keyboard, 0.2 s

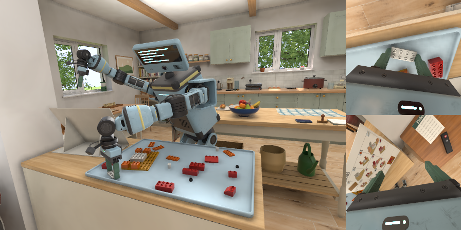R -647 19 1255, -22 97 -12, -50 -1 86, 110. L -276 387 700, 0 100 0, -66 0 75, 63. Base. Camera 407, -1 21 98, 100 5 0

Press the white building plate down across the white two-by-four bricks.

L> x10
